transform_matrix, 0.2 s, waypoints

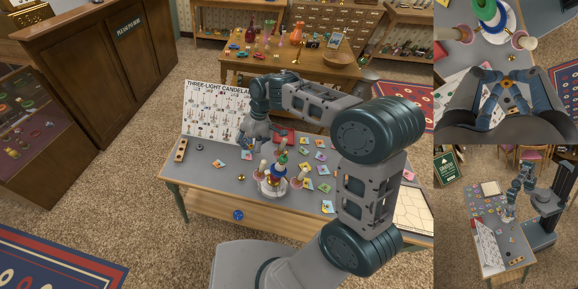R 500 104 224, 0 0 -100, -26 97 0, 22, tips 0 -20 157, 21 0 157, 0 21 157, -20 0 157. Base. Head 8 50. Camera 16 174 789, 64 9 -77, 14 -99 0
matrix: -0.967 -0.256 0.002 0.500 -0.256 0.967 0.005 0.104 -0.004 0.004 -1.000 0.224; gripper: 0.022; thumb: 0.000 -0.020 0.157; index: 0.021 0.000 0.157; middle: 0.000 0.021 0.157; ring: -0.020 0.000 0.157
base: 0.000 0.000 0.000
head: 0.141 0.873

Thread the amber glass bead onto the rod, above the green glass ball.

matrix: -0.970 -0.244 0.002 0.487 -0.244 0.970 0.004 0.062 -0.003 0.004 -1.000 0.253; gripper: 0.007; thumb: 0.000 -0.013 0.154; index: 0.010 0.000 0.152; middle: 0.000 0.010 0.152; ring: -0.008 0.000 0.151
head: 0.139 0.873
